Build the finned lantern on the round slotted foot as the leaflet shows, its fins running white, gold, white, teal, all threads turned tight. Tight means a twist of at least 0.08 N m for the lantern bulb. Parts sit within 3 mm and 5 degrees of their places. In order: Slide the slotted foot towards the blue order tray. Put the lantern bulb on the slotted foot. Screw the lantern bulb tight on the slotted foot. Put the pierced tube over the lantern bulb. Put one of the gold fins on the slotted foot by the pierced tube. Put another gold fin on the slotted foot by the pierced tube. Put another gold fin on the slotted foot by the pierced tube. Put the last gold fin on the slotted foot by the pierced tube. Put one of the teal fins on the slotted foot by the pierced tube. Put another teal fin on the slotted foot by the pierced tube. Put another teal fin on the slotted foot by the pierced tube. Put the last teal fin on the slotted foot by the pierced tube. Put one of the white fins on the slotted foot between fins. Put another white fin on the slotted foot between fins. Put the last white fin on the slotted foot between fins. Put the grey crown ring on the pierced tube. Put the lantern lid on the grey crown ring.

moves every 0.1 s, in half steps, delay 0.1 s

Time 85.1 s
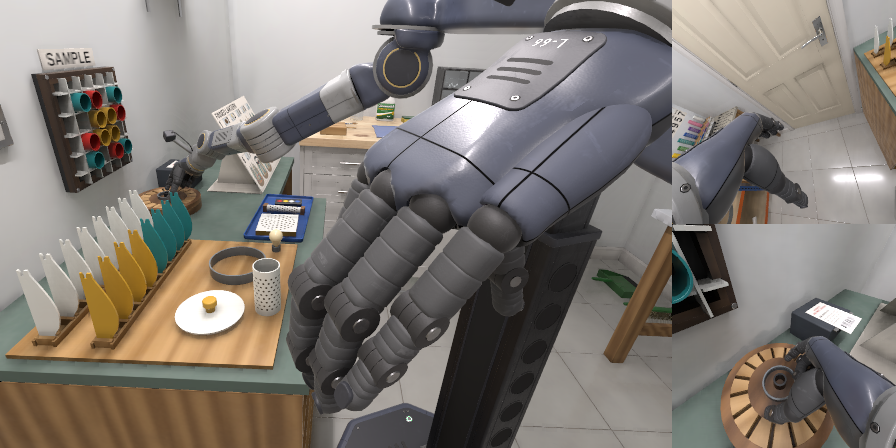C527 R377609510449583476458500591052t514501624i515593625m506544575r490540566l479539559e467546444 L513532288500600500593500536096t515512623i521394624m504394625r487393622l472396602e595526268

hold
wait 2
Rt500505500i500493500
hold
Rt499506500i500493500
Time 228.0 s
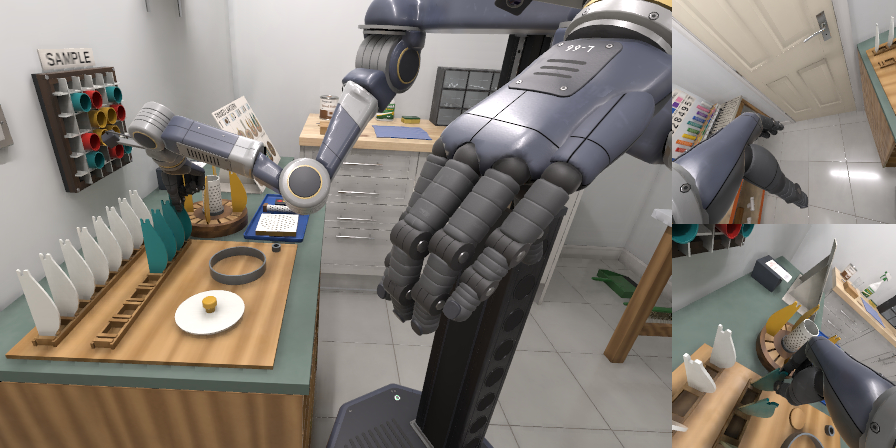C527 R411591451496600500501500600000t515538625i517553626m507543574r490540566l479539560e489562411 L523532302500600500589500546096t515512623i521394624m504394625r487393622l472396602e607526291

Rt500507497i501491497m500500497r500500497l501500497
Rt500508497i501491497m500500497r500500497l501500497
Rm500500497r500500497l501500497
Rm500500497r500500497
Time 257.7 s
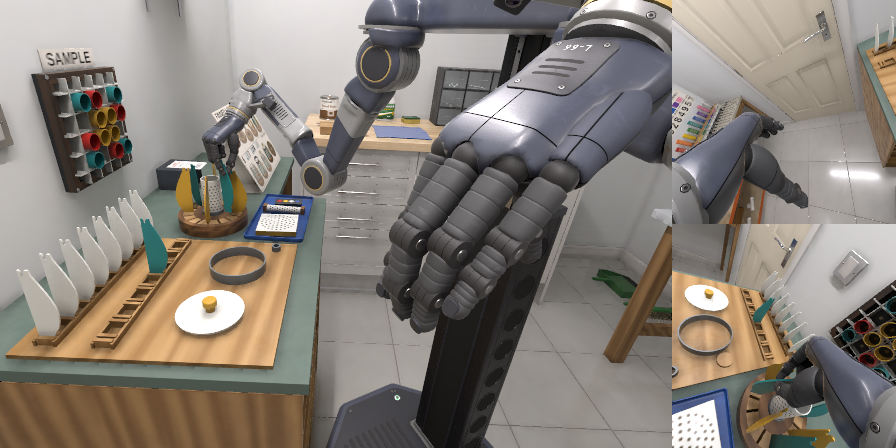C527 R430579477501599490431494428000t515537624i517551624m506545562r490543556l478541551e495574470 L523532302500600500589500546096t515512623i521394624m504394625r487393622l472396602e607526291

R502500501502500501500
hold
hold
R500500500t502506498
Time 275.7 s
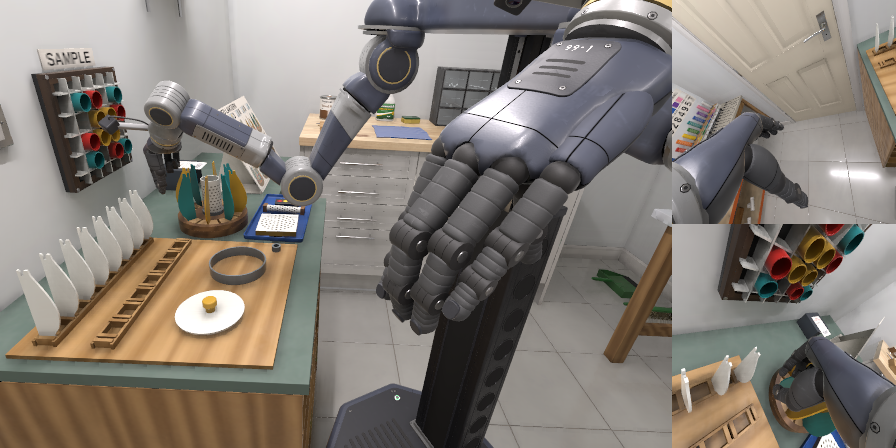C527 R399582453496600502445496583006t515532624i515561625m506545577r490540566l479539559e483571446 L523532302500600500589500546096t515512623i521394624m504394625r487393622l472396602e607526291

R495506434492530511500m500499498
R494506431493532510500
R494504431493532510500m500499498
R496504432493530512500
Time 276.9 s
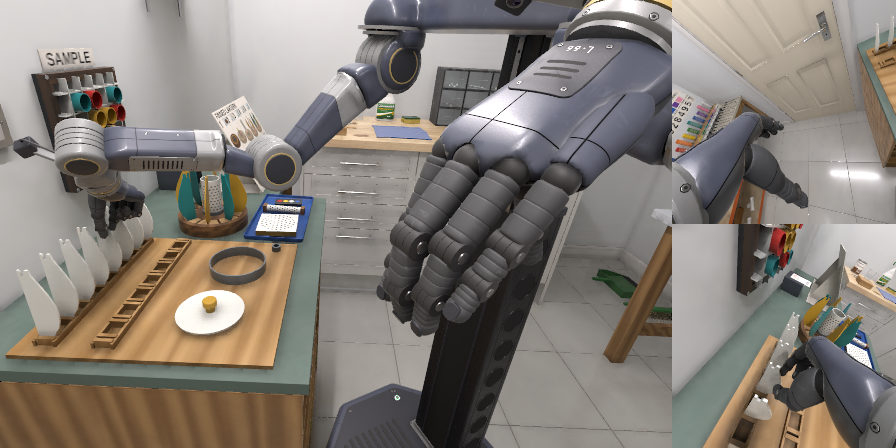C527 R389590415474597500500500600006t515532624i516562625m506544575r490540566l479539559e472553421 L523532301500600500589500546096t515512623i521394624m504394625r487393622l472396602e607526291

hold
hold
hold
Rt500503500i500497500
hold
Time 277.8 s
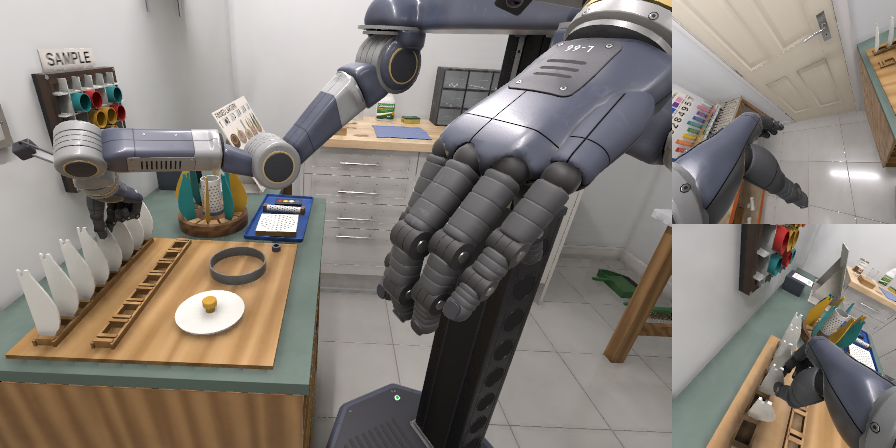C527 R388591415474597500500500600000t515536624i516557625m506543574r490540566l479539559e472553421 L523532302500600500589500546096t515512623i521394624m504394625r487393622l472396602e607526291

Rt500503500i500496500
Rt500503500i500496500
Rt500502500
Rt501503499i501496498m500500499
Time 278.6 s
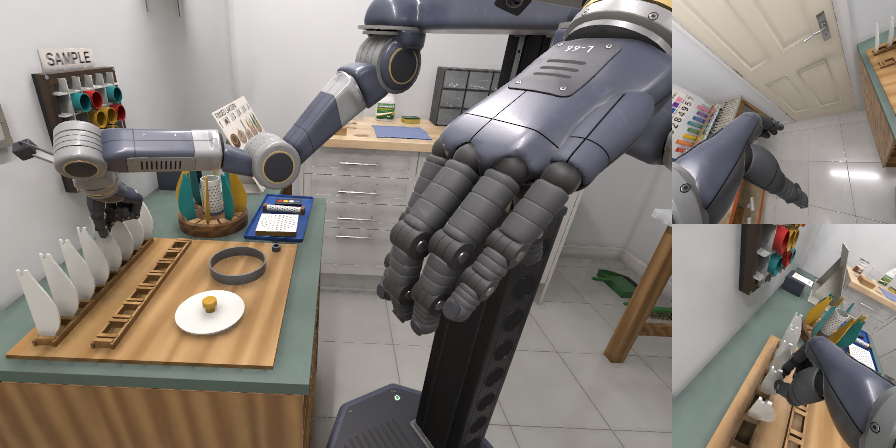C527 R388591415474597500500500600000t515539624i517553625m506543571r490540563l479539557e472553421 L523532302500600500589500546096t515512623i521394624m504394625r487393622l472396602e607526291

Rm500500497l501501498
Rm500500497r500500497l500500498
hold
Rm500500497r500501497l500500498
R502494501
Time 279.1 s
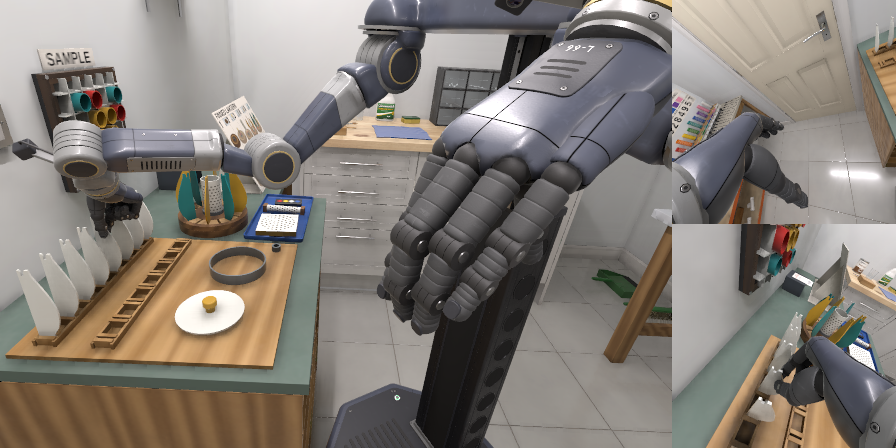C527 R388591415474597500500500600000t515539624i517553625m506544567r490540560l479540554e472553421 L523532302500600500589500546096t515512623i521394624m504394625r487393622l472396602e607526291

R502468501500498500500m500500497r500501498l500501498
R500438503500492500500
R502422504499480502500m500501498r500501498
R504416505500470503500
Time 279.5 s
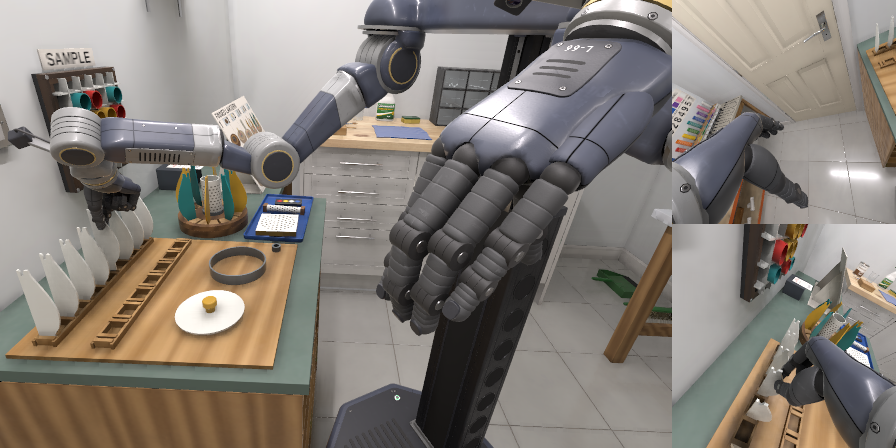C527 R388582415474596498495500600000t515539624i517552625m506544564r490541557l478541552e471553422 L523532302500600500589500546096t515512623i521394624m504394625r487393622l472396602e607526291

R504414505500464503500e496506519
R501414506502464501500m500501499r499501499l500501499
R501414506500464503500
R500414507500464503500
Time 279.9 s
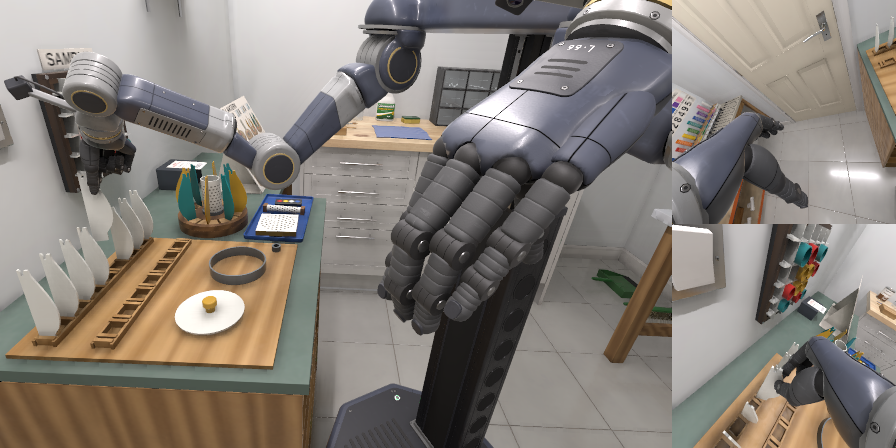C527 R388563415473596492469499595000t515539624i517552625m506545563r490542556l478542551e470553426 L524532302500600500589500546096t515512623i521394624m504394625r487393622l472396602e607526291

R504428521500464503500
R506446539500464503500
R509468562499464502500
R512486581499464502500
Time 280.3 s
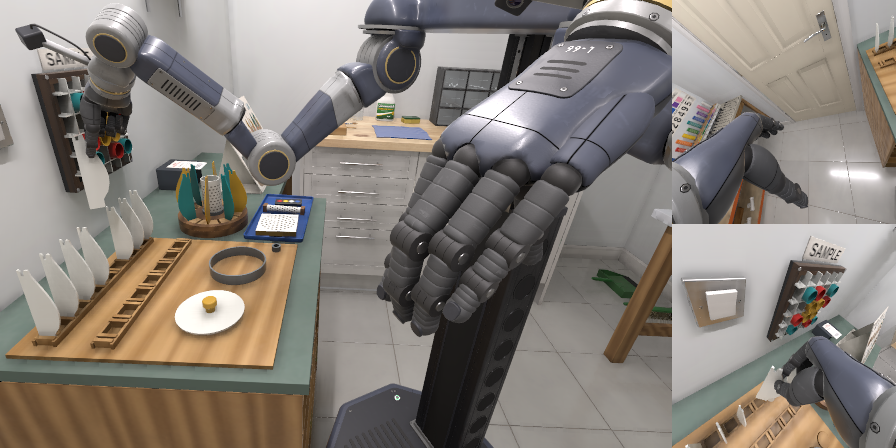C527 R389549419474596486446498584000t515539624i517552625m506545563r490543556l478542551e469553430 L523532301500600500589500546096t515512623i521394624m504394625r487393622l472396602e607526291

R512494591498464503500
R512494591498464503500
R513494590500464503500
R514494588500464503500
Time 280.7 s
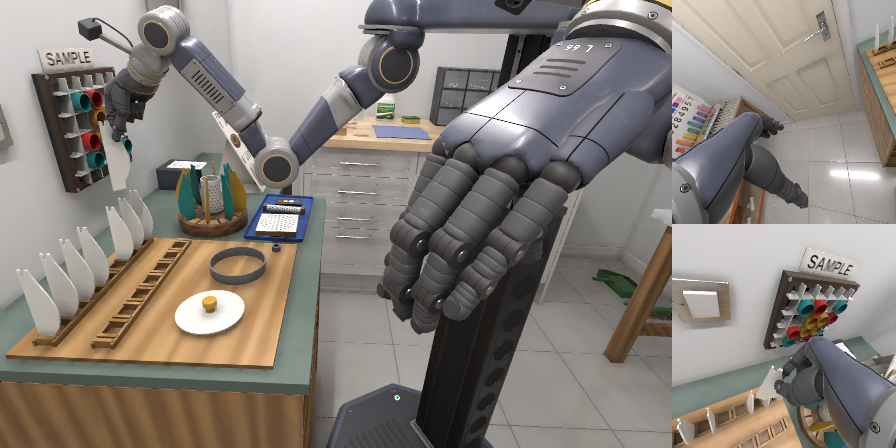C527 R392547440478595477423498564000t515539624i517552625m506545563r490543556l478542551e472560444 L523532302500600500589500546096t515512623i521394624m504394625r487393622l472396602e607526291

R514494588499464502500
R511494588499464502500
R511492588498464503500e494492558
R513492590498464503500
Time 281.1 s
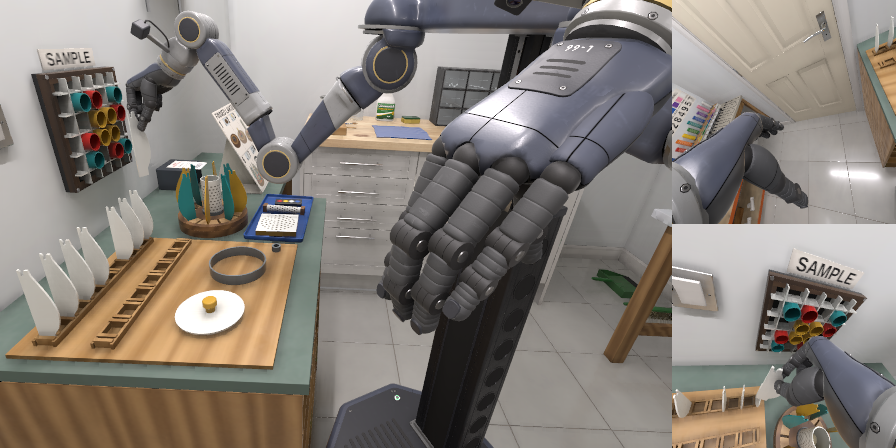C527 R394546456484595472410497543000t515539624i517552625m506545563r490543556l478542551e472561452 L523532302500600500589500546096t515512623i521394624m504394625r487393622l472396602e607526291

R513494590499464502500
R513494587499464502500
R513494587499464502500
R513494587499464502500
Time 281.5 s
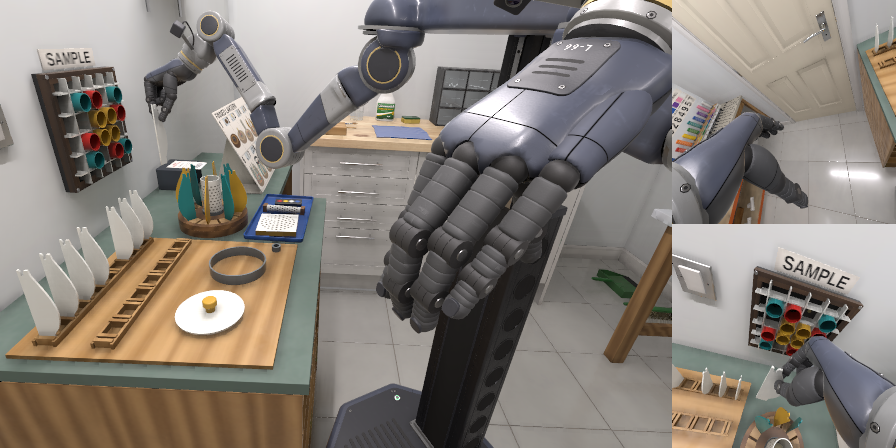C527 R397545476491594467401496517000t515539624i517552625m506545563r490543556l478542551e470557465 L523532302500600500589500546096t515512623i521394624m504394625r487393622l472396602e607526291

R513492587497464500500
R514492585497464500500
R514494585498464503500
R514496585498464503500
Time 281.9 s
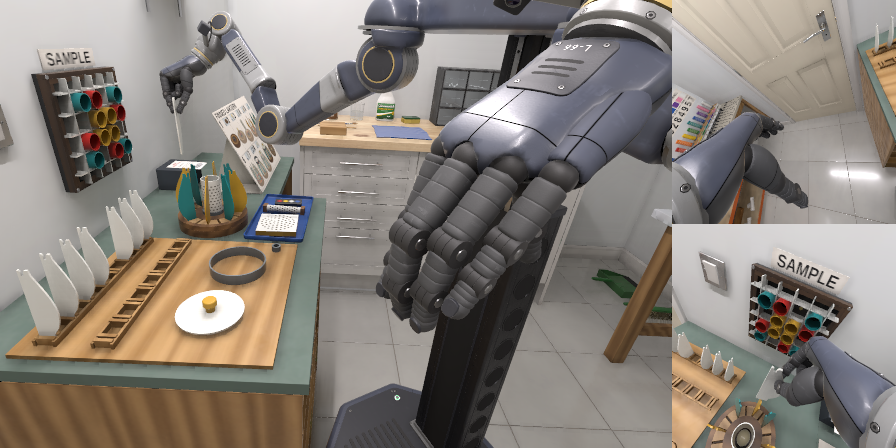C527 R400543497501593463401495485000t515539624i517552625m506545563r490543556l478542551e468543483 L523532302500600500589500546096t515512623i521394624m504394625r487393622l472396602e607526291

R512510581499466502500
R512530571500470500500
R510564540500482500500
R508592509
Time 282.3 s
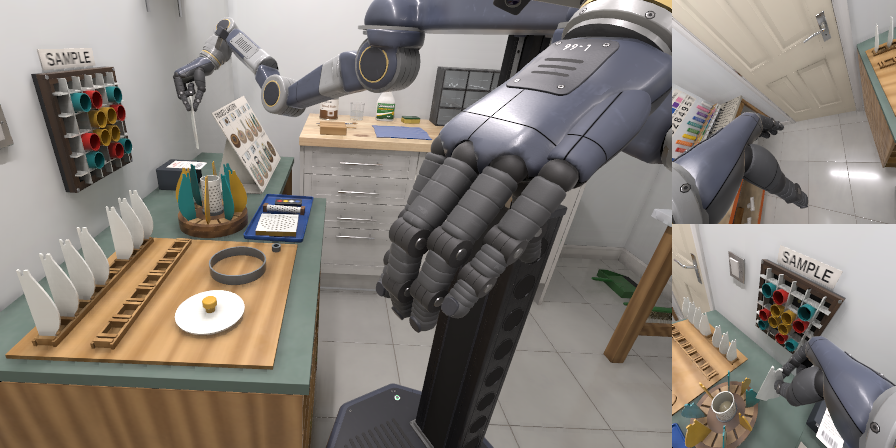C527 R403548514510593463408494462000t515539624i517552625m506545563r490543556l478542551e470531495 L523532302500600500589500546096t515512623i521394624m504394625r487393622l472396602e607526291

R506606492500498500500t502507498
R506602489
R510594487
R513580482
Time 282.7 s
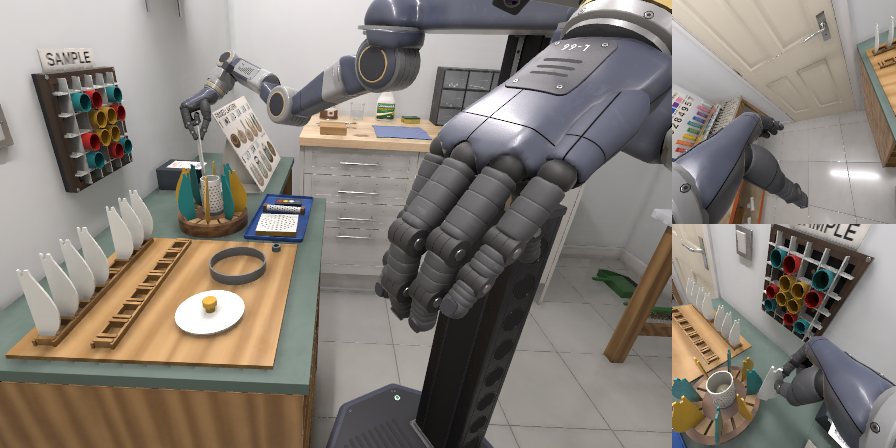C527 R404571512510592463409494460000t515539624i517553625m506545563r490543556l478542551e474543491 L523532302500600500589500546096t515512623i521394624m504394625r487393622l472396602e607526291

R516550475
R519522472
R513506480
R506500492
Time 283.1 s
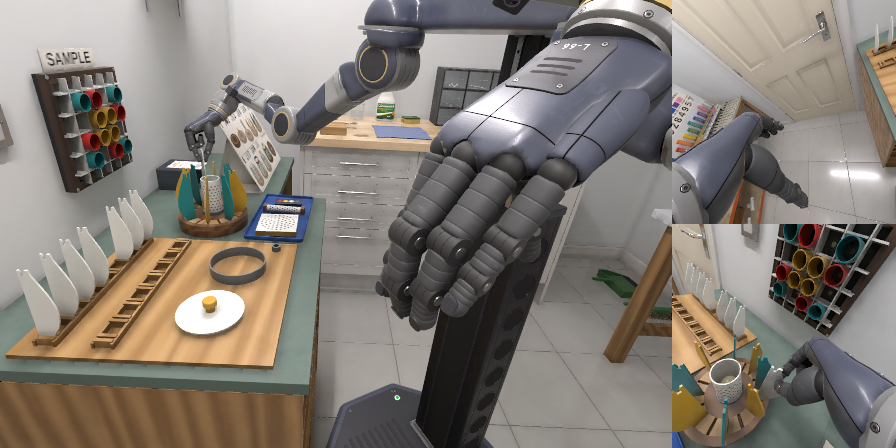C527 R407581507510593464408494460000t515539624i517553625m506545563r490543556l478542551e476552486 L523532302500600500589500546096t515512623i521394624m504394625r487393622l472396602e607526291

hold
R503500500
hold
hold
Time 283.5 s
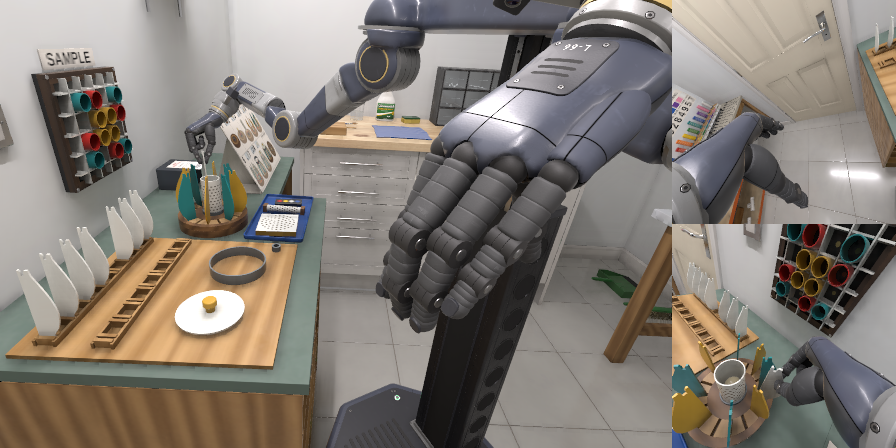C527 R407581507510593463408494460000t515539624i517553625m506545563r490543556l478542551e476552486 L523532302500600500589500546096t515512623i521394624m504394625r487393622l472396602e607526291

hold
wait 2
R503496500
hold
hold
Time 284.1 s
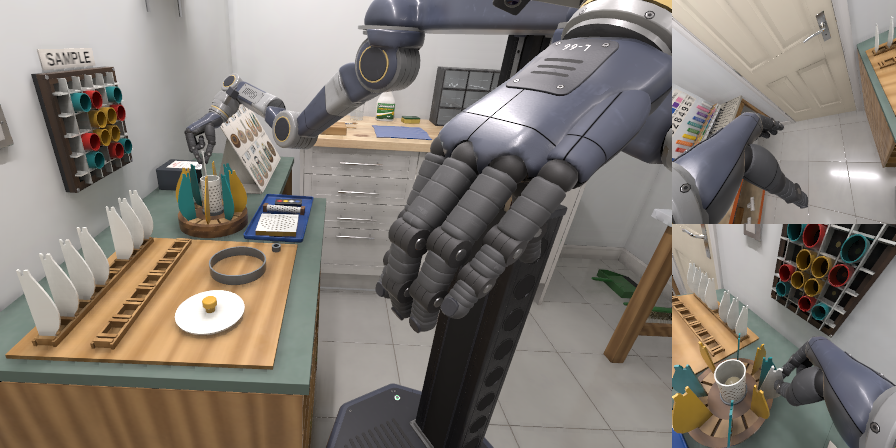C527 R407581507510593463408494460000t515539624i517553625m506545563r490543556l478542551e476552486 L523532302500600500589500546096t515512623i521394624m504394625r487393622l472396602e607526291

hold
R503502500
R503506500
R501508498
R500510500500500503500
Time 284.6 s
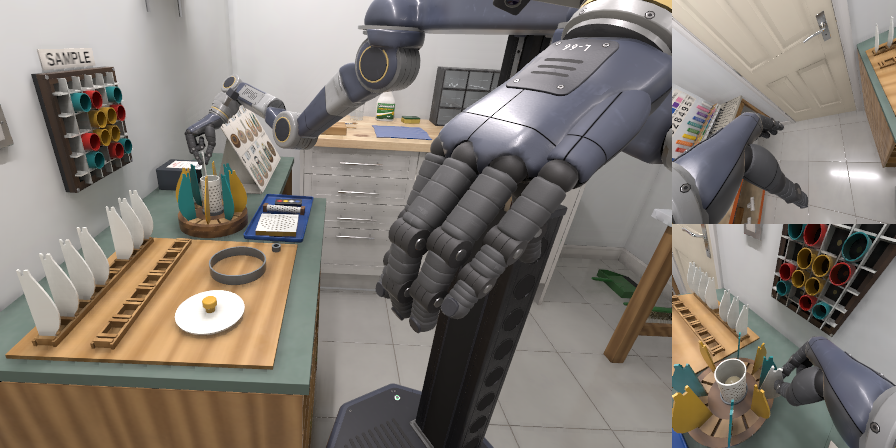C527 R407582507510593463408494460000t515539624i517553625m506545563r490543556l478542551e476552486 L523532302500600500589500546096t515512623i521394624m504394625r487393622l472396602e607526291

R502510501
R504508501500500500500
R503506500
R500506503
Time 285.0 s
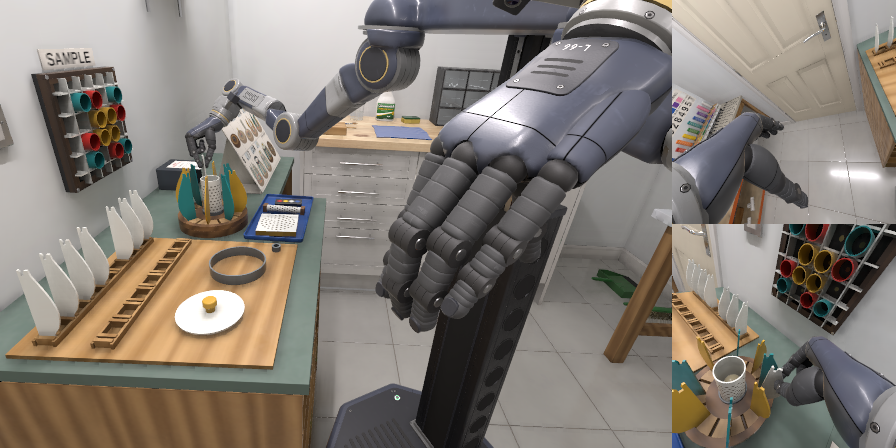C527 R407584507510593464409494460000t515539624i517553625m506545563r490543556l478542551e477553486 L523532302500600500589500546096t515512623i521394624m504394625r487393622l472396602e607526291

R499502504
R499500504502500501500
R503500500505500504500
R508502493506500505500
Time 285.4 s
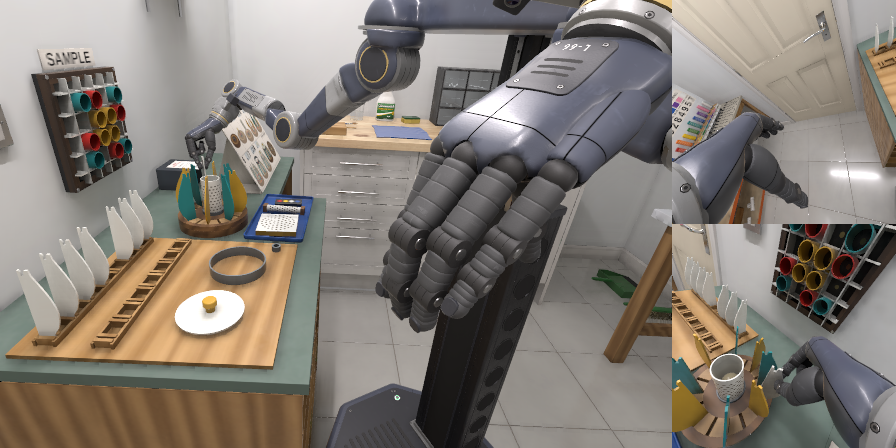C527 R406585507509593465409493460000t515539624i517553625m506545563r490543556l478542551e477553486 L523532302500600500589500546096t515512623i521394624m504394625r487393622l472396602e607526291

R507504490508500503500
R507504490508500503500
R507504490506500505500
R505506494
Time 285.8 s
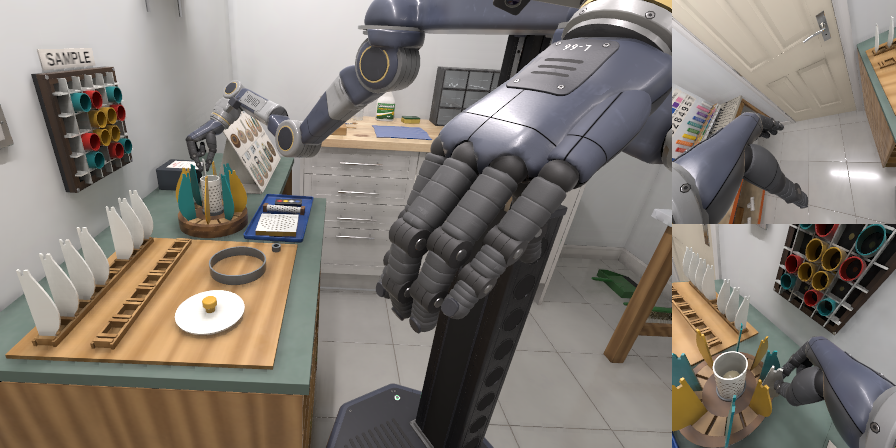C527 R407586505506595470409493460000t515539624i517553625m506545563r490543556l478542551e479558482 L523532302500600500589500546096t515512623i521394624m504394625r487393622l472396602e607526291

R504508498502500501500
R504510498
hold
R503502500
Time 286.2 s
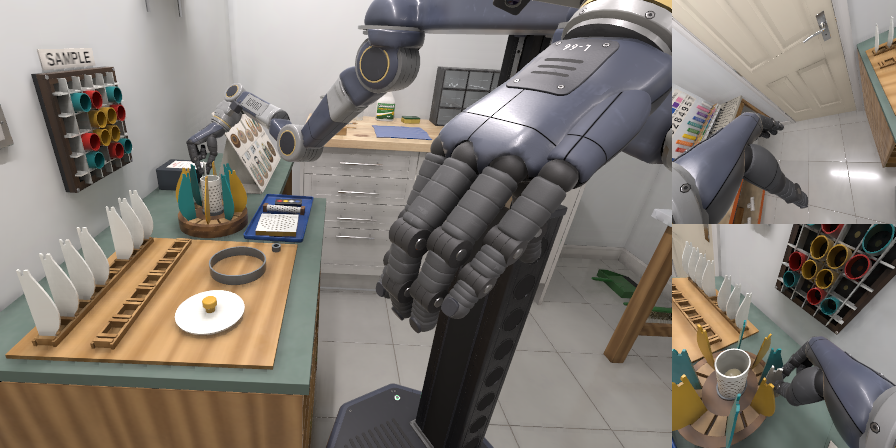C527 R408588505505596471409493459000t515539624i517553625m506545563r490543556l478542551e480559481 L523532302500600500589500546096t515512623i521394624m504394625r487393622l472396602e607526291

R502498501
hold
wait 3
R503500500
Rt501504499i500496499
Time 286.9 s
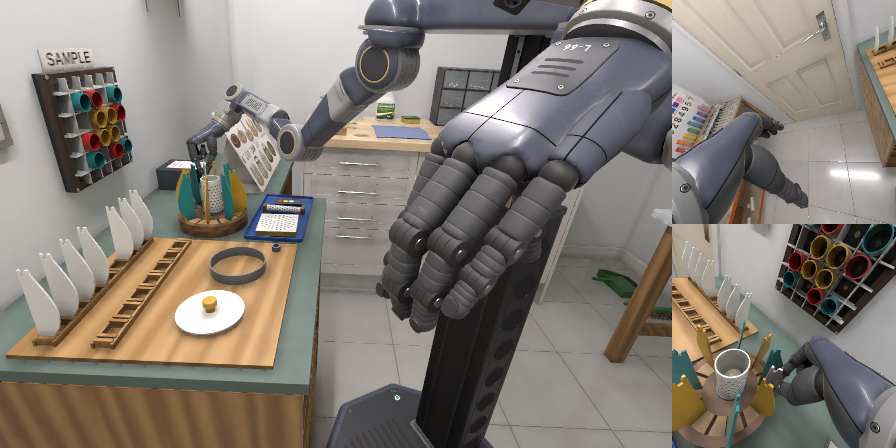C527 R408588505505596471409493459000t515539624i517553625m506545563r490543556l478542551e480559482 L523532302500600500589500546096t515512623i521394624m504394625r487393622l472396602e607526291

R503498500t500499500i500500501
Rt500498500i500501500
Rt500497500i500503500
Rt500497500i499504499
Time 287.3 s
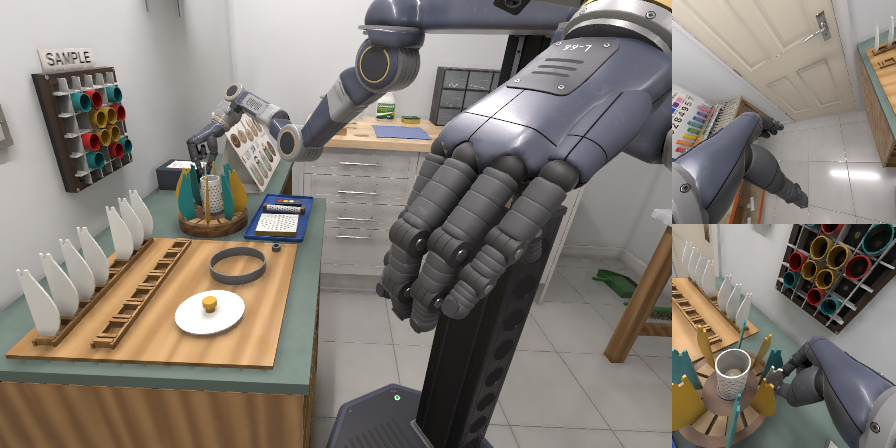C527 R408588505505596471409493459000t515537624i517553626m506545563r490543556l478542551e480559482 L523532302500600500589500546096t515512623i521394624m504394625r487393622l472396602e607526291

Rt500494500i499508500m500500502r500499502l500499501
Rt500496500m500498507r500498506l501498505
Rm500499505r500499505l500499503
Rm500499506l501499505
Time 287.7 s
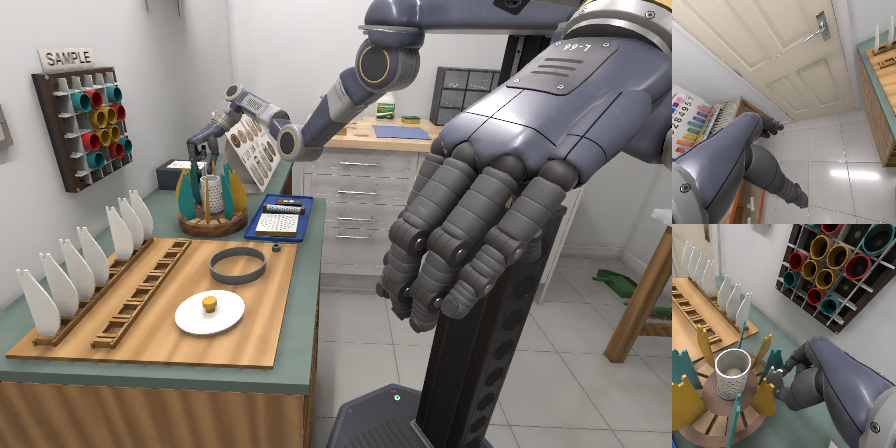C527 R408588505505596471409493459006t515532624i516561626m506544568r490541560l478540554e480559482 L523532302500600500589500546096t515512623i521394624m504394625r487393622l472396602e607526291

Rm500500505r500500505l501499504
Rm500500505
Rm500500502r500499503l501499502
Rm500500502r500500502l500500501
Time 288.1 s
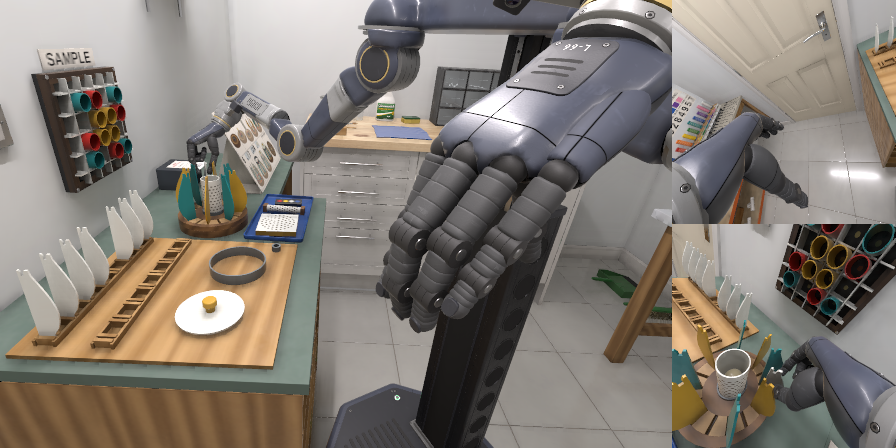C527 R408588505505596471409493459006t515532624i516562626m506544573r490540565l479539559e480559482 L523532302500600500589500546096t515512623i521394624m504394625r487393622l472396602e607526291

R502496501l500500501
R496484509r500500501
R486462525502498501500
R481448506504492501500
R482444457509480504500
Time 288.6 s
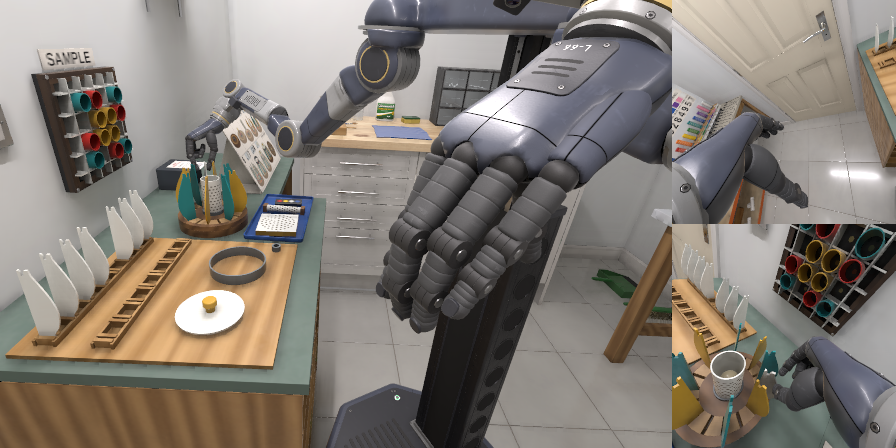C527 R405582508505596472409493458006t515532624i516562626m506544574r490540566l478539559e477554485 L523532302500600500589500546096t515512623i521394624m504394625r487393622l472396602e607526291

R486446415514472505500
R491452398515470506500
R494458398514470508500
R497464398511470508500
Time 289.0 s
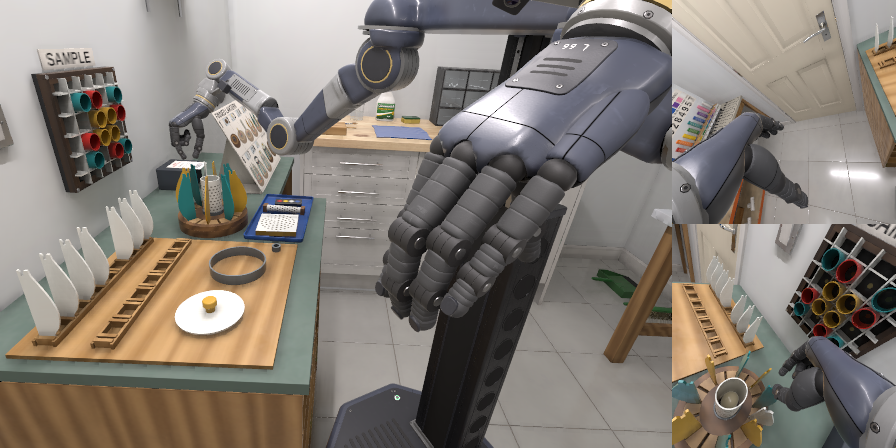C527 R402572490506598484420495440006t515532624i516562626m506544574r490540566l478539559e473555476 L523532302500600500589500546096t515512623i521394624m504394625r487393622l472396602e607526291

R495470396511470508500
R495476396510470510500
R494482394510470510500
R494490394510472510500
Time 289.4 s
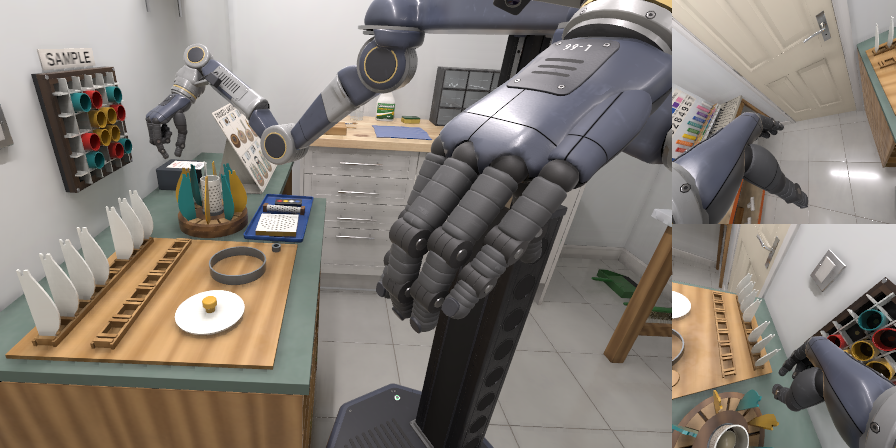C527 R400566467501600494437496423006t515532624i516562626m506544574r490540566l478539559e471557467 L523532302500600500589500546096t515512623i521394624m504394625r487393622l472396602e607526291

R494500394509472512500
R494510394508470513500
R495520396508468513500
R495528399506470512500
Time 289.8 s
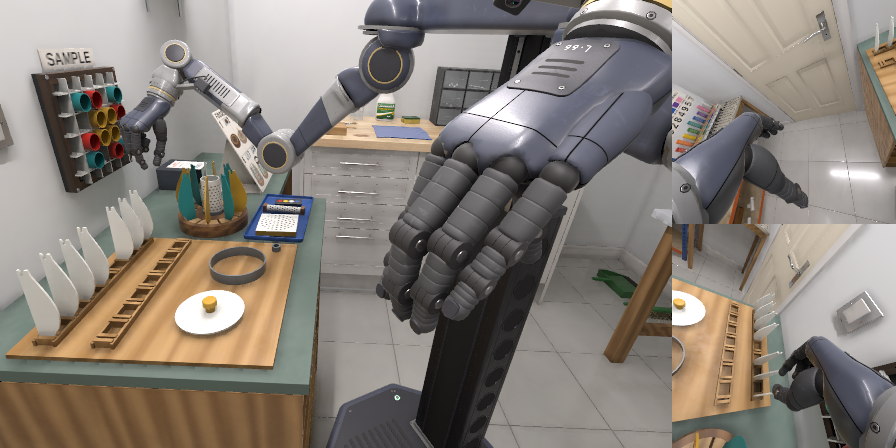C527 R398567443493600501457498410006t515532624i516562626m506544574r490540566l478539559e471560458 L523532302500600500589500546096t515512623i521394624m504394625r487393622l472396602e607526291

R496536402505470514500
R496542405505470514500
R495548409504470515500
R494550411504470515500
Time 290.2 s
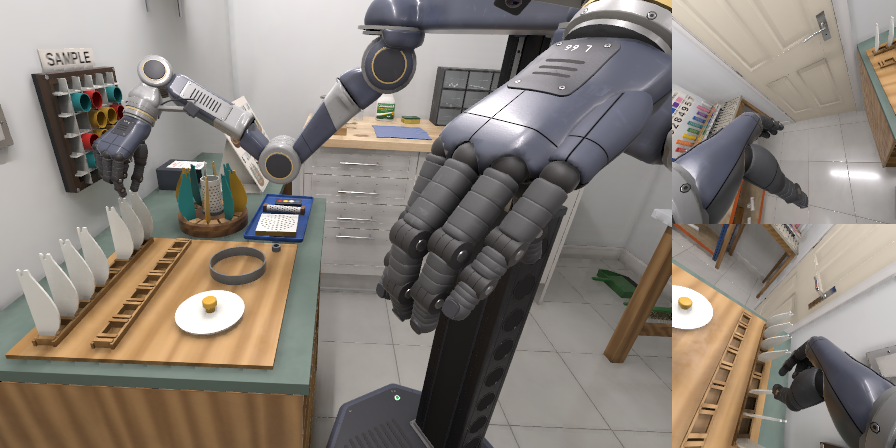C527 R396575421483599503479499402006t515532624i516562626m506544574r490540566l478539559e473562451 L523532302500600500589500546096t515512623i521394624m504394625r487393622l472396602e607526291

R489554417502474514500
R480554430500478513500
R475548454501484508500
R473534482
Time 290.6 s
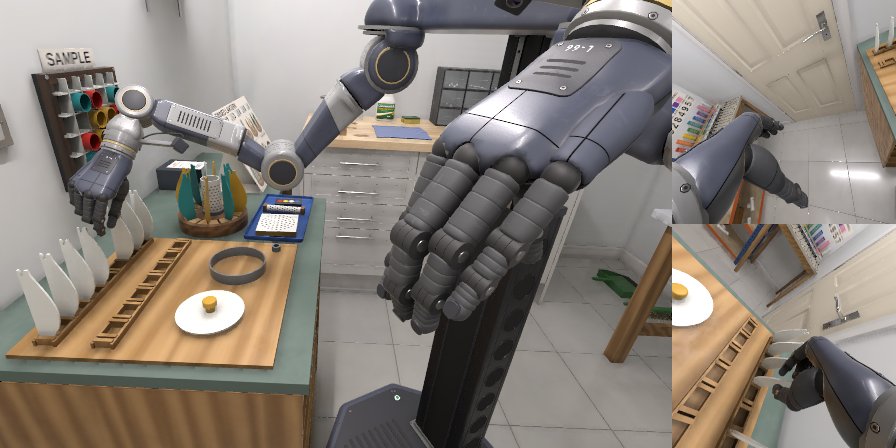C527 R392587404473596501498500400006t515532624i516562626m506544574r490540566l478539559e472561446 L523532302500600500589500546096t515512623i521394624m504394625r487393622l472396602e607526291

R477520500
R489508504
R498500503499500502500
hold
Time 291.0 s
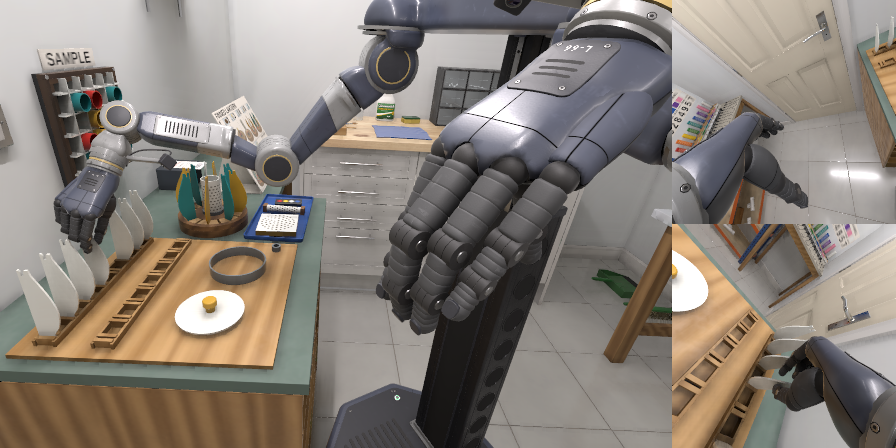C527 R388592403473596501500501400006t515532624i516562626m506544574r490540566l478539559e471560445 L523532302500600500589500546096t515512623i521394624m504394625r487393622l472396602e607526291

hold
hold
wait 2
R502500504
hold
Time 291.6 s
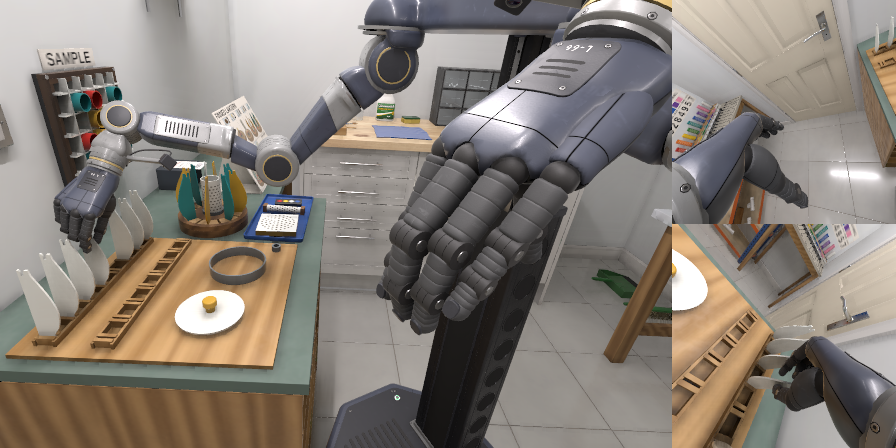C527 R388592403472596500500500400006t515532624i516562626m506544574r490540566l478539559e471560445 L523532302500600500589500546096t515512623i521394624m504394625r487393622l472396602e607526291

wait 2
R502498501t500504501i501494500
hold
Rt500504500i501494500
Rt500506500i500494500
